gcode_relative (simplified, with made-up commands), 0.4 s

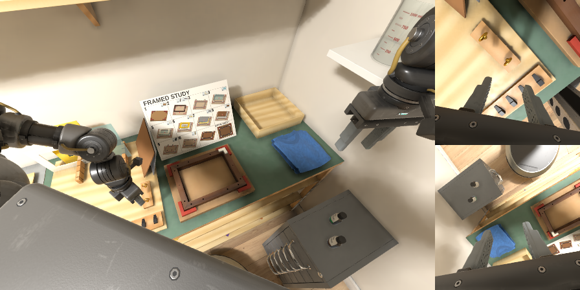R 450 -170 462, 0 0 -100, -42 91 0, 50. L 263 402 112, 0 -1 -100, -29 -96 1, 52. Base. Head 20 52. Camera 121 26 767, 58 21 -79, 34 -94 0

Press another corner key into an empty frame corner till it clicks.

T2 G91 G1 X-88.3 Y54.8 Z0.0 A0.1 B-0.2 C-15.5 S51.8
